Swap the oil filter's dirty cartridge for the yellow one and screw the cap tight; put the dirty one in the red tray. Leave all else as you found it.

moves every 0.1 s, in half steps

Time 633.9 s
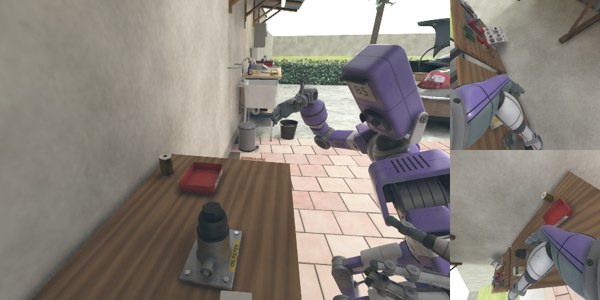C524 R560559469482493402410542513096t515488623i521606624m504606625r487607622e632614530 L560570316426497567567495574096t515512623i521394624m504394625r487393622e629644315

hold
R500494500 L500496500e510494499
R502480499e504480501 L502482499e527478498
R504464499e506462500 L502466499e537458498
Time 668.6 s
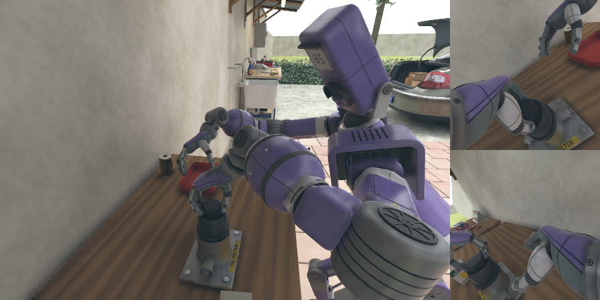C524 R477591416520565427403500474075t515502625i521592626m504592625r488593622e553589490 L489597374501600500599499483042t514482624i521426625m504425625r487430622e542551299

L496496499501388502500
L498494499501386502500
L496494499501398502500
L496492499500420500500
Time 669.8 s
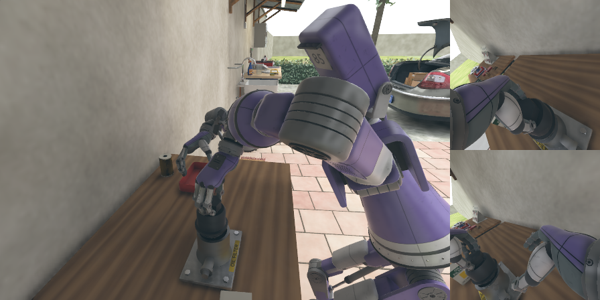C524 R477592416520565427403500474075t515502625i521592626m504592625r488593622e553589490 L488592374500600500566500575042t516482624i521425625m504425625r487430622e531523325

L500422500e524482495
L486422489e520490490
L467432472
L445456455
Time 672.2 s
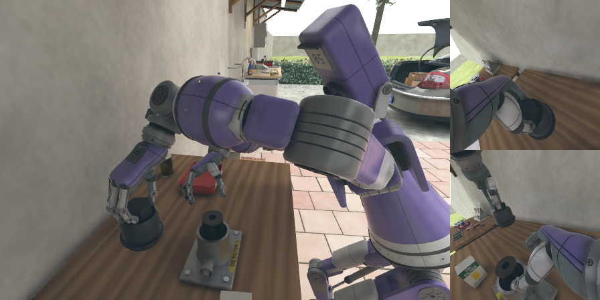C524 R485600387519565426403500476075t515502625i521592626m504592625r488593622e550594480 L453574347500600500566500575042t515482624i521425625m504425625r487430622e531528320

R516530441
R515532450
R511528459
R509526468
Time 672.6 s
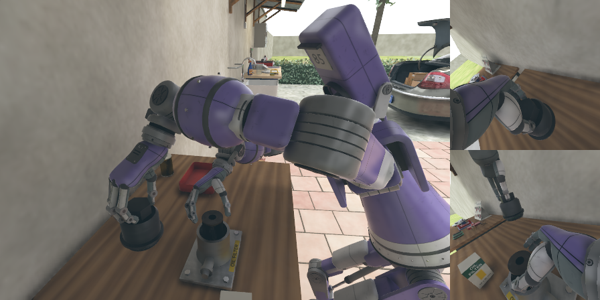C524 R488606376518565426403500476075t515502625i521592626m504592625r488593622e549597474 L453574347500600500566500575042t515482624i521425625m504425625r487430622e531528320

R505516482
hold
hold
hold
Rt500504500i500496500m500494500r500495500
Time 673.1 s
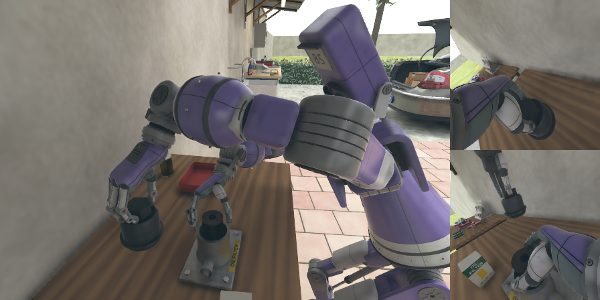C524 R489608373518565426403500477075t515502625i521591626m504592625r488592622e549598472 L453574347500600500566500575042t515482624i521425625m504425625r487430622e531528320

Rt500509500i500490500m500489500r500489500
Rt500510500i500489500m500488500r500488500
Rt500510500i500490500m500488500r500488500
Rt500509500i500489500m500493500r500490500
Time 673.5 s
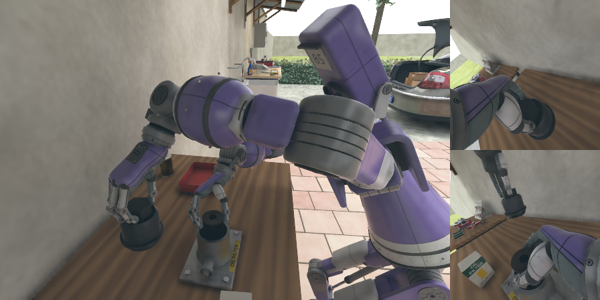C524 R489608373518565426403500477053t515511625i521579626m504579626r488578622e549598472 L453574347500600500566500575042t515482624i521425625m504425625r487430622e531528320

Rt500497500i500495500m500501500r500495500
Rt500499500i500499500m500499500r500499500
Rt500512499i500495499m500495499r500498500
Rt501527496i500488497m500491498r500497499
Rt502535492i499483496m500489497r500495499
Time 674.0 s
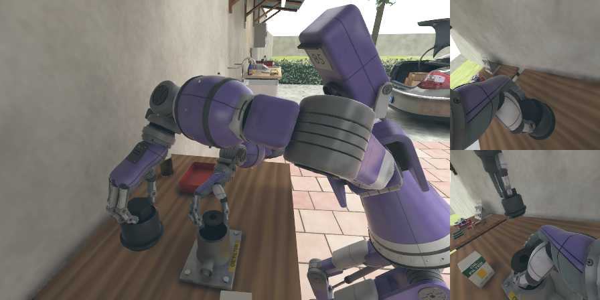C524 R489608373518565426403500477049t515512625i521575625m504578625r487576622e549598472 L453574347500600500566500575042t515482624i521425625m504425625r487430622e531528320

R500498500t502533492e497490505
R500492500t502534492i499481496m501487497e494482508
R500478500m501486497e490468509
R502458499e488460508
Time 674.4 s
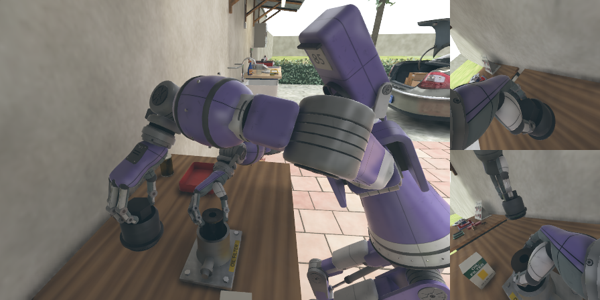C524 R489605373518565426403500477048t516513625i521575625m504578625r487575622e548595473 L453574347500600500566500575042t515482624i521425625m504425625r487430622e531528320

R500434500t501533492m500487497
R501418502t501532492i500482496e483440505
R500408500t501531493i500483496m501488497e483424505
R501408502t501530493e486424502
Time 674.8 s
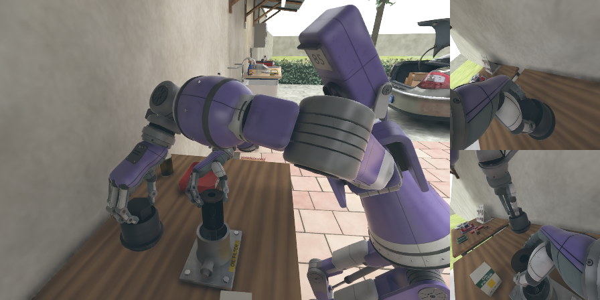C524 R489588373518565426403500477048t516513625i521575625m504578625r487575622e545582475 L453574347500600500566500575042t515482624i521425625m504425625r487430622e531528320

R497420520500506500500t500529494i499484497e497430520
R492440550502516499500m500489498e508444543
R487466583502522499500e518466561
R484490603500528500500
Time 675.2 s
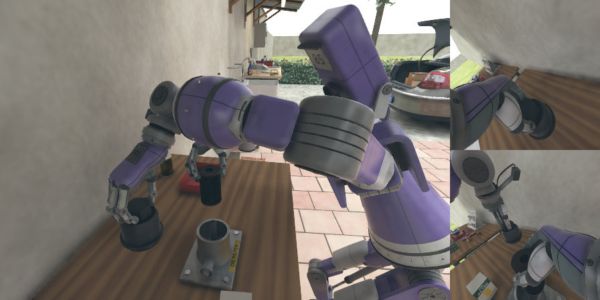C524 R487577386509565425401500489049t515512624i521574626m503578626r487575622e546570483 L453574347500600500566500575042t515482624i521425625m504425625r487430622e531528320

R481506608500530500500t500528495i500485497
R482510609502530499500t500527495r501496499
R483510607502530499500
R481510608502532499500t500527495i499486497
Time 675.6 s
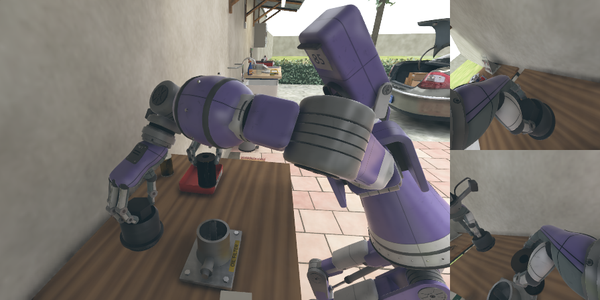C524 R483579409491566425401500512039t515518624i521570625m504575625r488575621e554571498 L453574347500600500566500575042t515482624i521425625m504425625r487430622e531528320

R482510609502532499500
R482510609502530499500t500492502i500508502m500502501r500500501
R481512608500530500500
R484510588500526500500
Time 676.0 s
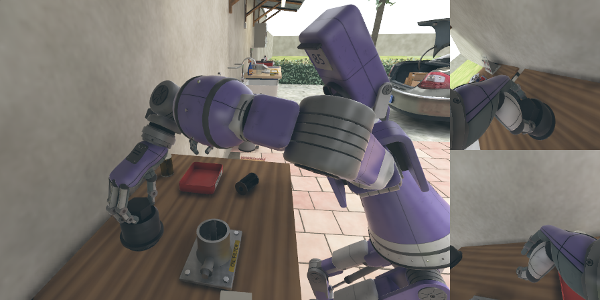C524 R478581432474566429406500534032t515524624i521571626m504571625r488573622e563573509 L453574347500600500566500575042t515482624i521425625m504425625r487430622e531528320

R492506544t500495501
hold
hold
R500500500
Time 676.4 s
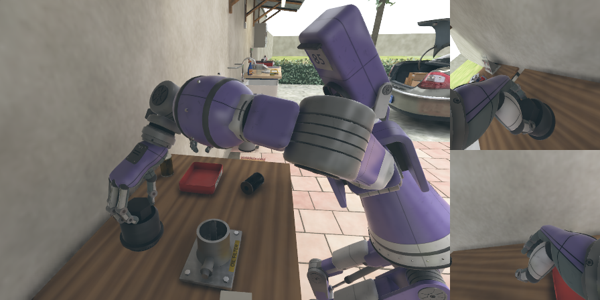C524 R478582435472566430407500537036t515521624i521572626m504572625r488573622e565574511 L453574347500600500566500575042t515482624i521425625m504425625r487430622e531528320

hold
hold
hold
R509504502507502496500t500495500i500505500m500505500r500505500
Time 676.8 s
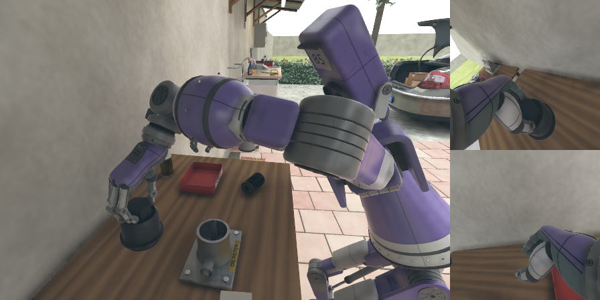C524 R478582436473567431407500537036t515521625i521572626m504572625r488573622e566574511 L453574347500600500566500575042t515482624i521425625m504425625r487430622e531528320

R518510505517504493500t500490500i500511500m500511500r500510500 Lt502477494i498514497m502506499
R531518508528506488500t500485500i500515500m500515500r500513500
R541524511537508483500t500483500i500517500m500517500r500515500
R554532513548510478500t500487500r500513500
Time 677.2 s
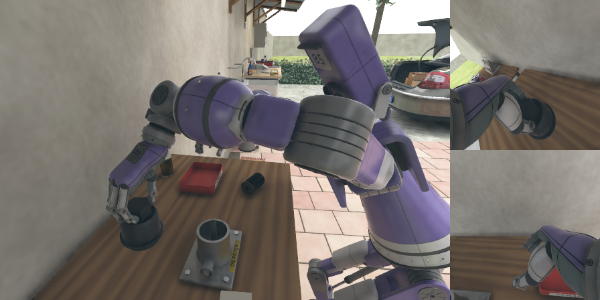C524 R485587438477583448409501542071t515504625i521590626m504590625r488589622e565568510 L453574347500600500566500575042t515481624i521425625m504424626r487430622e531528320

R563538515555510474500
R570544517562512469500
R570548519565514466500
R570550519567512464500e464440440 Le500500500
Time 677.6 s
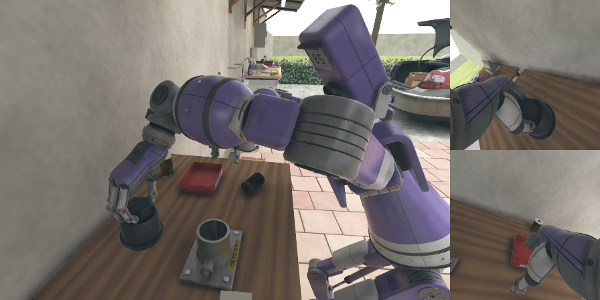C524 R501597443495599491414501551079t515499625i521594626m504594625r488595622e560558504 L453574347500600500566500575042t515481624i521425625m504424626r487430622e531528320

R568550518564512463500e467424428
R568548518560512462500e472416419
R563546517556514463500e474426412
R551540517547512468500e480444416
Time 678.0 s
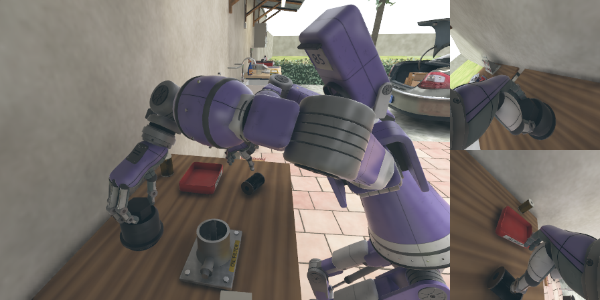C524 R516607449523592531419501559079t515499625i521594626m504594625r488595622e553542488 L453574347500600500566500575042t515481624i521425625m504424626r487430622e531528320

R541532513536508475500e485460427
R530524510526506482500e487484450
R521516506518504489500e489500470
R509508504508502493500e494504485
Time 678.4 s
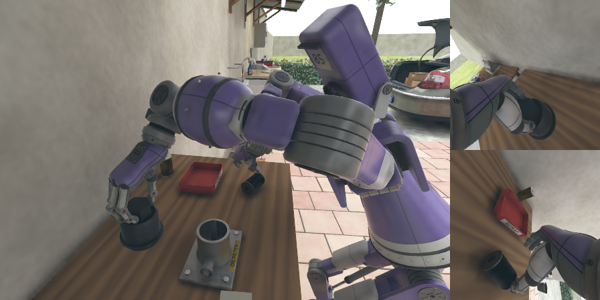C524 R522611451535582545422500562079t515499625i521594626m504594625r488595622e550538477 L453574347500600500566500575042t515481624i521425625m504424626r487430622e531528320

hold
R499500498
hold
hold
hold
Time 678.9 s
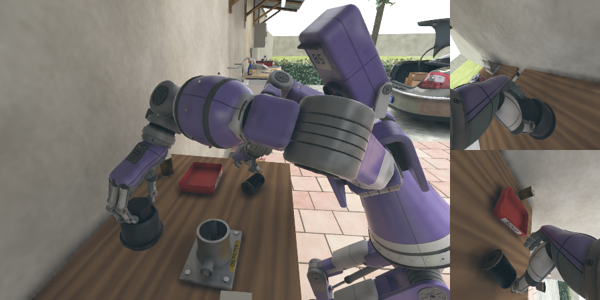C524 R522611451536582545422500562079t515499625i521594626m504594625r488595622e550538476 L453574347500600500566500575042t515481624i521425625m504424626r487430622e531528320

R499520498
R499542496
R499550496
R499550496
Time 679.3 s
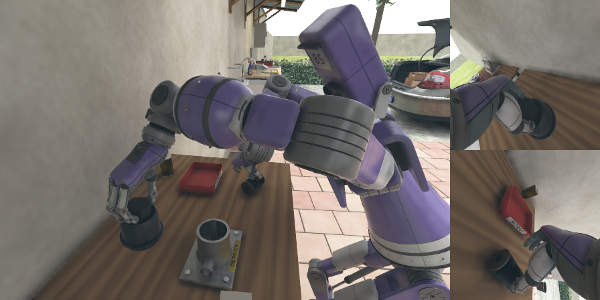C524 R522618450536582545422500562079t515499625i521594626m504594625r488595622e548542475 L453574347500600500566500575042t515481624i521425625m504424626r487430622e531528320

R501546496
R499542498e490536501
R500540500e490546507
R500540500e491542505
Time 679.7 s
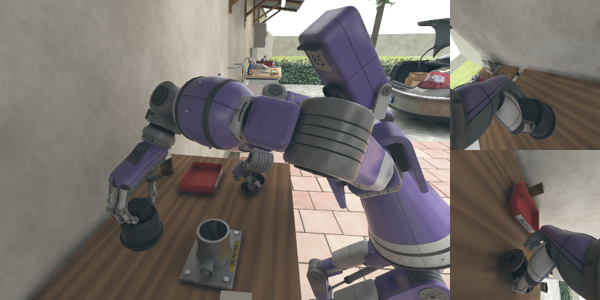C524 R521627450536582545422500562079t515499625i521594626m504594625r488595622e545550474 L453575347500600500566500575042t515481624i521425625m504424626r487430622e531528320

R500536500e492532500
R500532500e495534506
R500520500e497524505
hold
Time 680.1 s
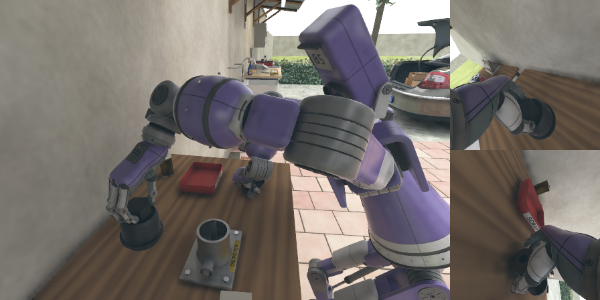C524 R521634450536582545422500562079t515499625i521594626m504594625r488595622e544557475 L453574347500600500566500575042t515481624i521425625m504424626r487430622e531528320

hold
hold
Rt500505500i500496500m500494500r500496500
Rt500510500i500491500m500489500r500490500
Rt500511500i500490500m500488500r500489500
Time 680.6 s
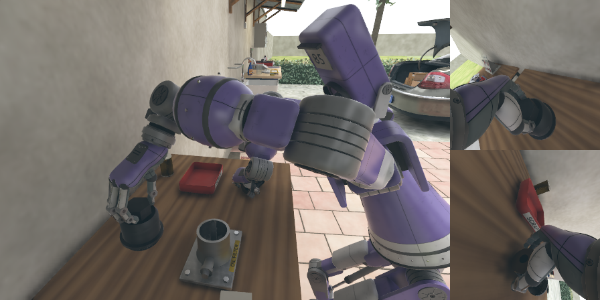C524 R521634450536582545422500562070t515504625i521589626m504588625r488591622e544557475 L453574347500600500566500575042t515481624i521425625m504424626r487430622e531528320

Rt500510500i500490500m500488500r500489500
Rt500510500i500490500m500488500r500489500
Rt500510500i500489500m500495500r500489500
Rt500505499i500499499m500499499r500496499
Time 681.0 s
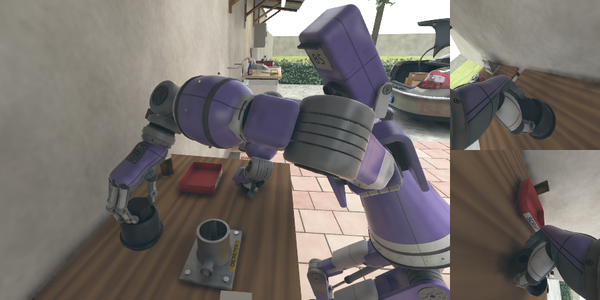C524 R521634450536582545422500562052t515511625i521578626m504578626r488577622e544557475 L453574347500600500566500575042t515481624i521425625m504424626r487430622e531528320

Rt501518497i500495498m501496498r500497499
Rt502531494i500489498m501492498
Rt501532493i500485498m501490498r500496499
R500488500t501534492i499481497m500486497r500495499
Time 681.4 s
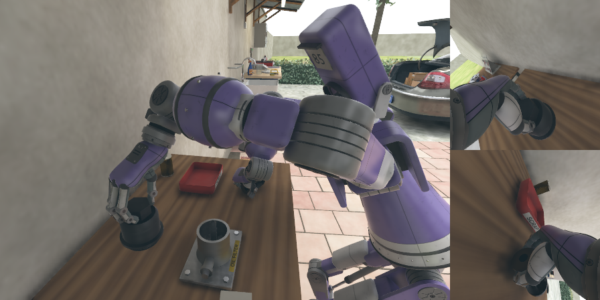C524 R521634450536582545422500562049t516514624i521578625m504579625r488577622e544557475 L453574347500600500566500575042t515481624i521425625m504424626r487430622e531528320

R500464500m500485497
R500440500e512440497
R501422502499500502500t500534491e519422501
R497416503493500506500e529414508
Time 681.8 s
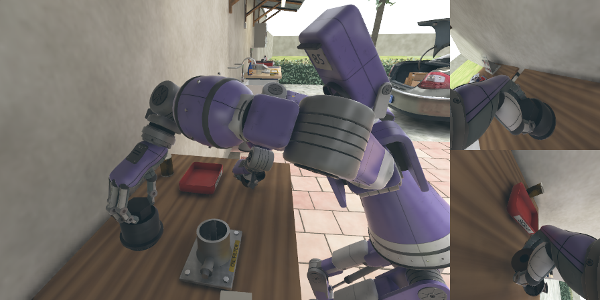C524 R521623450535582545422500562049t516514625i521577625m503578626r487576621e546547475 L453574347500600500566500575042t515481624i521425625m504424626r487430622e531528320

R492414507482498511500e540418530
R488422510472496519500t499532492i500484497m501487497
R484432517460496526500
R479436521451496531500t499531493i500485497r501497500e568490613
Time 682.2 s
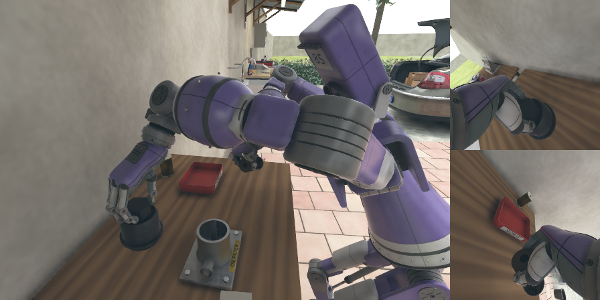C524 R519607451522593528420501560049t516514624i521577625m503578626r487576621e557533487 L453574347500600500566500575042t515481624i521425625m504424626r487430622e531528320

R476432524446494537500t498530493e579508621 Li499515497m501508498
R474430526443494540500t498529493i499486497e591518619
R474430524441494540500m501488497
R466440527442494538500
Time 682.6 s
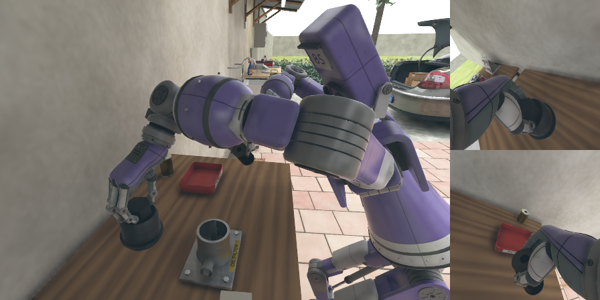C524 R512593455494599488417501556049t515513624i521576625m504578626r488576622e575537511 L453574347500600500566500575042t515481624i521425625m504424626r487430622e531528320

R455454530444494537500
R439480534449494532500
R424508539456494527500
R410532541463494523500e513566523
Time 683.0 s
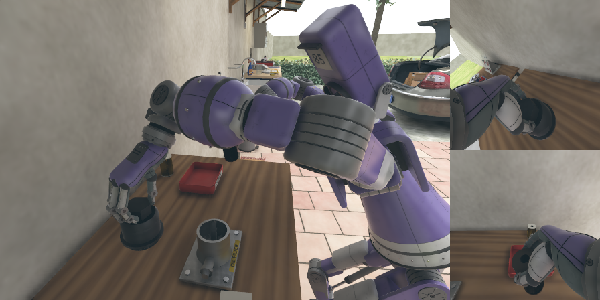C524 R499587461472584453414500552049t514513624i521576625m504578626r488576622e588551523 L453574347500600500566500575042t515481624i521425625m504424626r487430622e531528320

R409546539470494517500e492556509
R409554537475494514500e479552498
R412554534477496513500e468550491
R423548529481496512500t501530494i499487498e467542487
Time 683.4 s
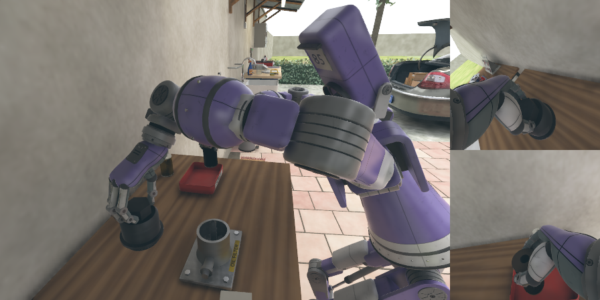C524 R480596468466569437412500548049t514513624i521576625m504578626r488576622e585561524 L453574347500600500566500575042t515481624i521425625m504424626r487430622e531528320

R442536523486498508500
R464520513491500505500
R487514504496500501500
R496504501
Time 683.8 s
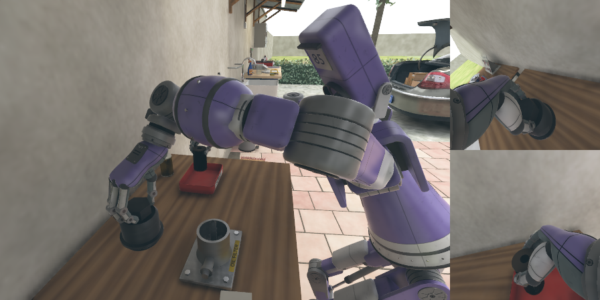C524 R472601472464563431411500546049t514513624i521576625m504578626r488576622e581566522 L453574347500600500566500575042t515481624i521425625m504424626r487430622e531528320

hold
hold
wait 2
R501500498
hold
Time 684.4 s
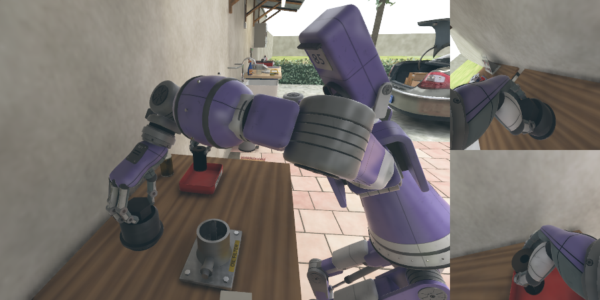C524 R472601472464563431411500546049t514513624i521576625m504578626r488576622e581566522 L453574347500600500566500575042t515481624i521425625m504424626r487430622e531528320

R499500498
hold
Rt502530493m500487496
R502502499
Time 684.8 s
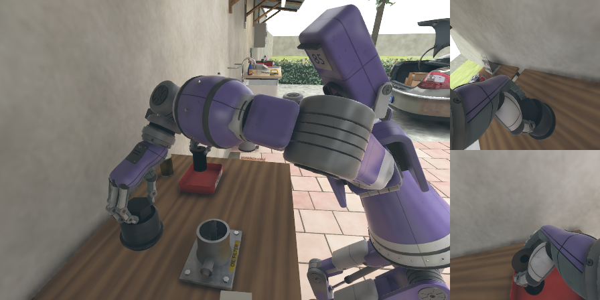C524 R472601471464563431411500546049t515513624i521576625m504578625r488576622e580566522 L453574347500600500566500575042t515481624i521425625m504424626r487430622e531528320

R502518499
R500536500t501532493i499485498
R498552501
R500558500
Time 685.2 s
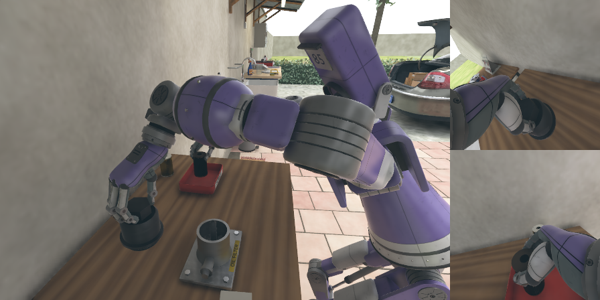C524 R472609471464563431411500546049t516513624i521576626m503578625r488576622e580570521 L453574347500600500566500575042t515481624i521425625m504424626r487430622e531528320

R500552500
R500542500t500530493i500486497
R500528500
R502522499
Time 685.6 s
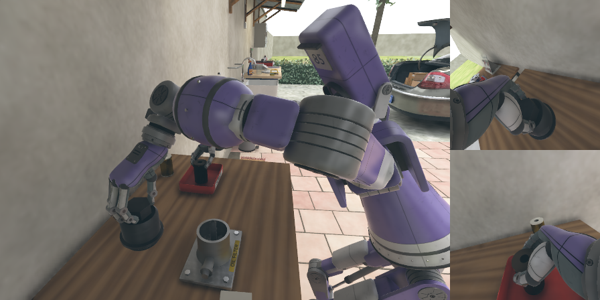C524 R472617471464563431411500546049t516513624i521576626m503578625r488576622e580575521 L453574347500600500566500575042t515481624i521425625m504424626r487430622e531528320

R501512502
hold
R501504502
hold
hold
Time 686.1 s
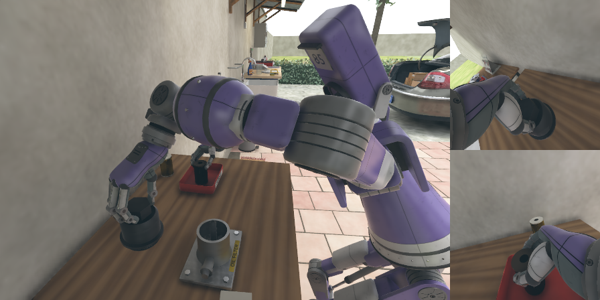C524 R472618471463563431411499546049t516513624i521576625m503578625r488576621e580576521 L453574347500600500566500575042t515481624i521425625m504424626r487430622e531528320

Rt499523496i499490498m501491498r500498500
R500504500499498498500t500508499i500497499m500497499r500499500
Rt500499500i500501500m500501500r500501500
R501502502500498500500t500499500i500501500r500501500
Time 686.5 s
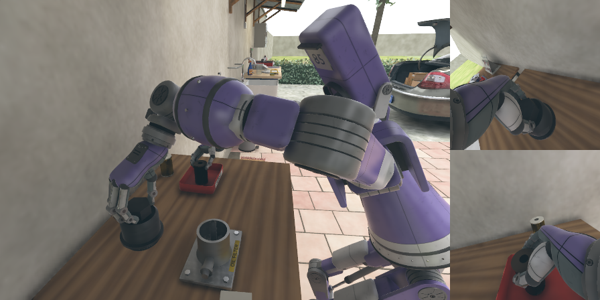C524 R472618471464563431411500545052t516511624i522577625m504579625r488576621e579575521 L453574347500600500566500575042t515481624i521425625m504424626r487430622e531528320

R501500502500498500500t500499500i500502500m500502500r500502500
R499498502500496500500t500499500i500503500m500503500r500503500
Rt499496500i500506500m500506500r500507500
R500492500t499492500i500511500m500510500r500512500
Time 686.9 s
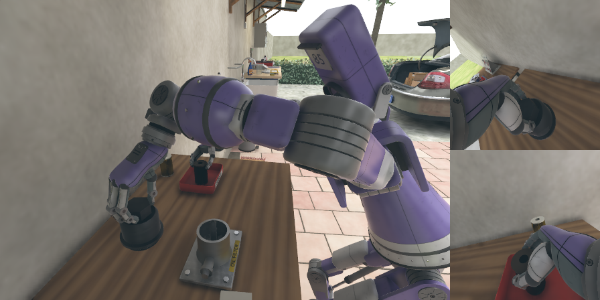C524 R472618471466563430410499544060t516508624i522582625m504583625r488582622e579574521 L453574347500600500566500575042t515481624i521425625m504424626r487430622e531528320

R503474503t499492500i500511500m500510500r500512500e503476503
R504450507500502500500
R504424513500504500500t500498500i499503500
R503414518499510498500
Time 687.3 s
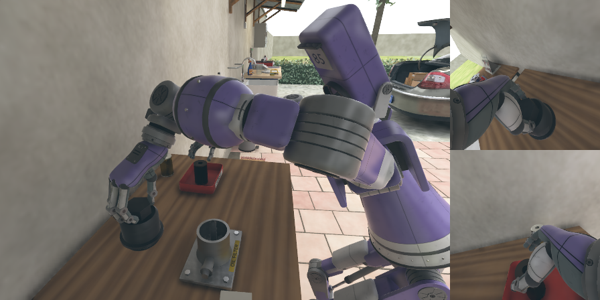C524 R472606474464563431411500546075t515501624i521591625m503592625r488592622e581568522 L453574347500600500566500575042t515481624i521425625m504424626r487430622e531528320

R488430522499520498500
R469458528500530500500
R458484527500534500500
R453500526500536500500
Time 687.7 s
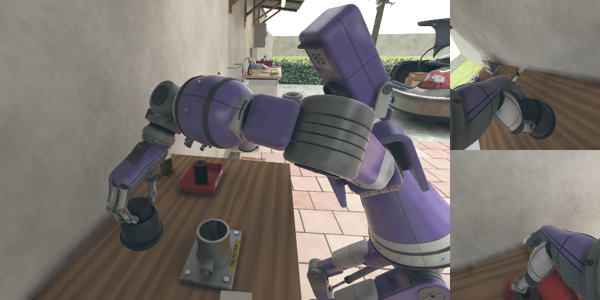C524 R466598480451563440423500564075t515501624i521592625m504592625r488592621e579565521 L453574347500600500566500575042t515481624i521425625m504424626r487430622e531528320

R453508524501538502500
R453508526501538502500
R453510526500538500500e458508469
R451508525500538500500
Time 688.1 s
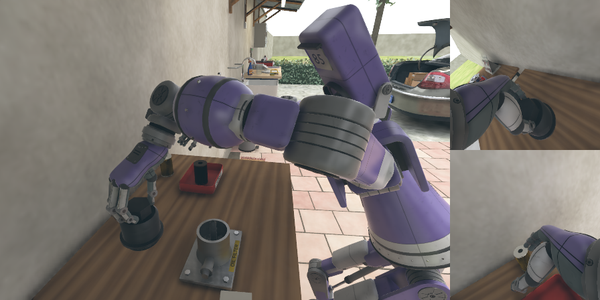C524 R455600486436563456443500582075t515501624i521592625m504592625r488592621e571568516 L453574347500600500566500575042t515481624i521425625m504424626r487430622e531528320

R451508525500538500500
R453508524500538500500
R453510524500538500500
R456508521500534500500
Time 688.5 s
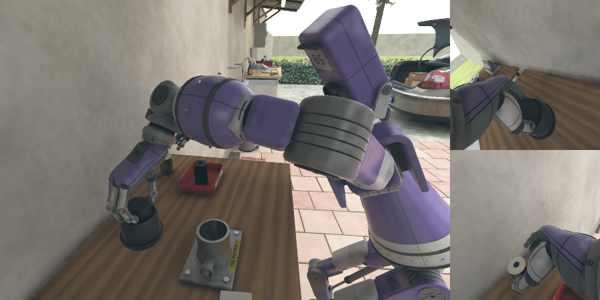C524 R445601492426563474468501595075t515501624i521592625m504592625r488592621e561570506 L453574347500600500566500575042t515481624i521425625m504424626r487430622e531528320

R465506516501528502500
R476504511502520501500
R488502508
R497500503500504500500
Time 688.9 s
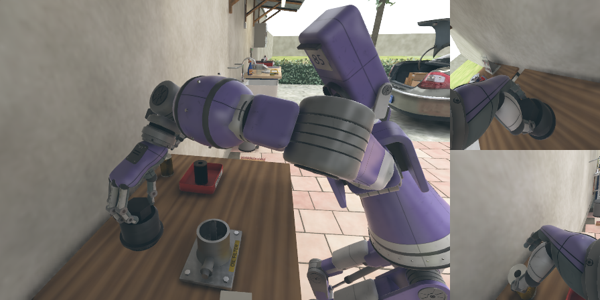C524 R440602495424563484479500598075t515501624i521592625m504592625r488592621e554571498 L453574347500600500566500575042t515481624i521425625m504424626r487430622e531528320

R500500500
hold
R498504499
R491518498
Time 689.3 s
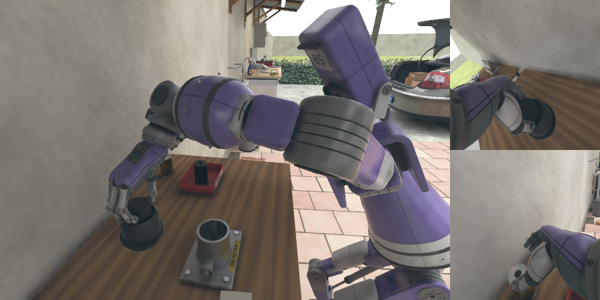C524 R440603495423562484479500598075t515501624i521592625m504592625r488592621e554571498 L453574347500600500566500575042t515481624i521425625m504424626r487430622e531528320

R484534496
R476550495
R471554492502500499500
R471550492
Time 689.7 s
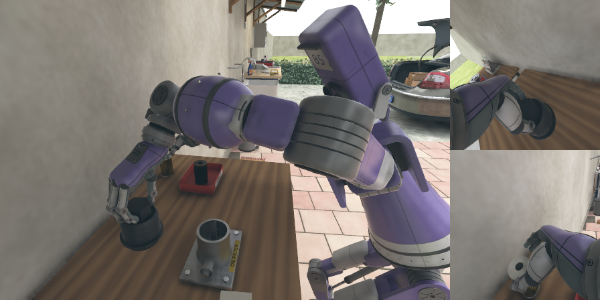C524 R434613494424563484479500598075t515501624i521592625m504592625r488592621e550576491 L453574347500600500566500575042t515481624i521425625m504424626r487430622e531528320

R475540493500500500500
R479532494
R482524497500500500500
R489516497
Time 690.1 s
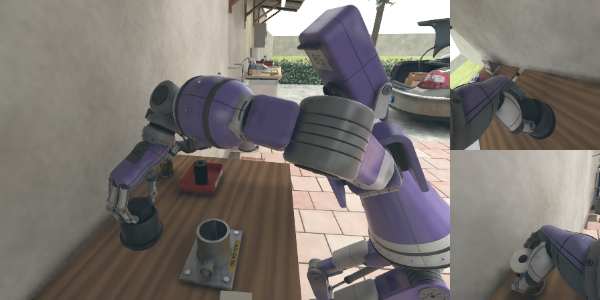C524 R430619493424563484479500598075t515501624i521592625m504592625r488592621e546580481 L453574347500600500566500575042t515481624i521425625m504424626r487430622e531528320

hold
hold
hold
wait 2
R499498502
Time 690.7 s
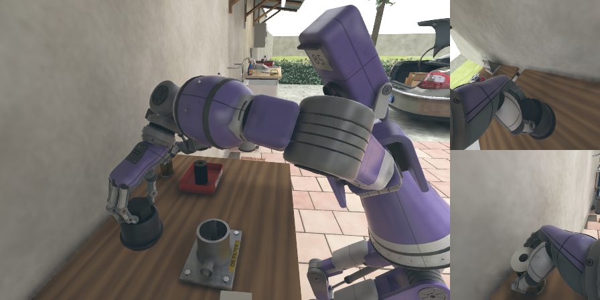C524 R430620493424563484479500598075t515501624i521592625m504592625r488592621e546580480 L453574347500600500566500575042t515481624i521425625m504424626r487430622e531528320

hold
hold
hold
Rt500505500i500495500m500494500r500494500
Rt500511500i500489500m500489500r500489500
